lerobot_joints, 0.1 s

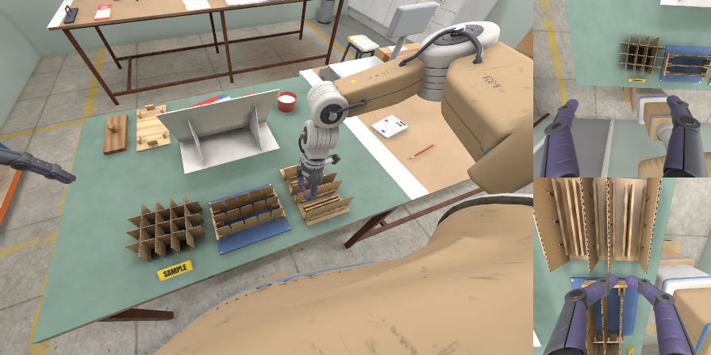R joints 89 40 -114 109 -66 -7 -18, 330 -279 123, -4 1 -100, -100 9 4, 9, tips 0 -14 146, 0 12 147. L joints 141 26 -126 101 -72 41 -113, 384 255 415, 0 0 -100, 0 -100 0, 126, tips 0 75 146, 0 -74 147. Torso joints 598. Base. Head -25 55. Camera 83 -31 677, 52 -24 -82, -42 -91 0
{"right_j1.pos": 88.6, "right_j2.pos": 39.9, "right_j3.pos": -114.2, "right_j4.pos": 108.7, "right_j5.pos": -66.3, "right_j6.pos": -6.9, "right_j7.pos": -17.9, "right_grip.pos": 8, "right_thumb_x.pos": 0.0, "right_thumb_y.pos": -13.7, "right_thumb_z.pos": 146.1, "right_index_x.pos": 0.0, "right_index_y.pos": 12.4, "right_index_z.pos": 146.7, "left_j1.pos": 141.0, "left_j2.pos": 26.1, "left_j3.pos": -125.9, "left_j4.pos": 101.3, "left_j5.pos": -72.1, "left_j6.pos": 41.4, "left_j7.pos": -112.6, "left_grip.pos": 100, "left_thumb_x.pos": 0.0, "left_thumb_y.pos": 74.6, "left_thumb_z.pos": 146.0, "left_index_x.pos": 0.0, "left_index_y.pos": -74.0, "left_index_z.pos": 146.6, "t1.pos": 598.3, "forward.pos": 0.0, "left.pos": 0.0, "turn_left.pos": 0.0, "pan.pos": -24.9, "tilt.pos": 55.0}

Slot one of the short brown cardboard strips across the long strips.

{"right_j1.pos": 89.0, "right_j2.pos": 50.5, "right_j3.pos": -115.9, "right_j4.pos": 114.2, "right_j5.pos": -66.1, "right_j6.pos": -8.9, "right_j7.pos": -23.6, "right_grip.pos": 8, "right_thumb_x.pos": 0.0, "right_thumb_y.pos": -14.0, "right_thumb_z.pos": 146.2, "right_index_x.pos": 0.0, "right_index_y.pos": 12.7, "right_index_z.pos": 146.8, "left_j1.pos": 141.0, "left_j2.pos": 26.1, "left_j3.pos": -125.9, "left_j4.pos": 101.3, "left_j5.pos": -72.1, "left_j6.pos": 41.4, "left_j7.pos": -112.6, "left_grip.pos": 100, "left_thumb_x.pos": 0.0, "left_thumb_y.pos": 74.6, "left_thumb_z.pos": 146.0, "left_index_x.pos": 0.0, "left_index_y.pos": -74.0, "left_index_z.pos": 146.6, "t1.pos": 598.3, "forward.pos": 0.0, "left.pos": 0.0, "turn_left.pos": 0.0, "pan.pos": -24.9, "tilt.pos": 54.9}
